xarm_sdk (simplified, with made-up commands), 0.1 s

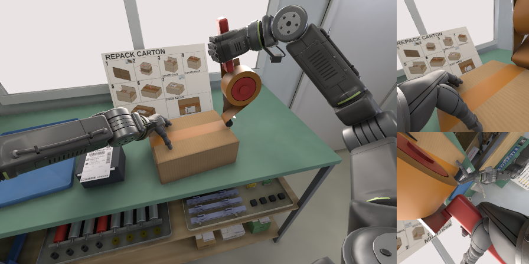R 608 -312 1161, 97 8 -22, -15 93 -34, 18, tips -14 -5 98, 16 25 74, 5 26 67, -7 23 66, -16 25 65. L 572 -147 938, -6 -50 -86, -95 29 -11, 81, tips 14 11 102, 18 -88 105, 4 -90 106, -10 -90 102, -24 -88 86. Base. Head -26 41. Camera 127 -38 1345, 68 -32 -66, -43 -90 0
right.set_servo_cartesian([608.1, -312.2, 1161.3, -122.7, 66.0, -115.9])
right.set_gripper_position(190)
right.move_thumb(-14.2, -5.2, 98.3)
right.move_index(16.3, 25.1, 74.2)
right.move_middle(4.7, 25.7, 67.4)
right.move_ring(-6.5, 23.0, 65.7)
right.move_little(-15.5, 24.7, 65.0)
left.set_servo_cartesian([572.3, -146.6, 937.7, -172.8, -29.6, -110.7])
left.set_gripper_position(850)
left.move_thumb(14.2, 10.5, 102.3)
left.move_index(17.8, -87.8, 104.7)
left.move_middle(3.5, -89.6, 105.5)
left.move_ring(-10.4, -90.4, 101.9)
left.move_little(-23.9, -87.8, 85.8)
base.move(0.0, 0.0, 0.0)
head.move(-25.5, 41.4)

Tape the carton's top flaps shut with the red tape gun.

right.set_servo_cartesian([608.5, -317.4, 1164.2, -124.1, 66.5, -117.2])
right.set_gripper_position(171)
right.move_thumb(-14.2, -3.5, 97.9)
right.move_index(16.3, 25.0, 74.1)
right.move_middle(4.5, 25.6, 61.8)
right.move_ring(-6.8, 22.0, 59.2)
right.move_little(-13.7, 23.3, 58.6)
left.set_servo_cartesian([572.1, -146.6, 928.2, -174.3, -29.9, -109.7])
left.move_thumb(12.2, 6.5, 103.3)
left.move_index(17.8, -89.5, 104.6)
left.move_middle(3.5, -89.7, 105.5)
left.move_ring(-17.3, -81.4, 104.8)
left.move_little(-23.6, -87.5, 86.2)
base.move(0.0, -0.2, 0.0)
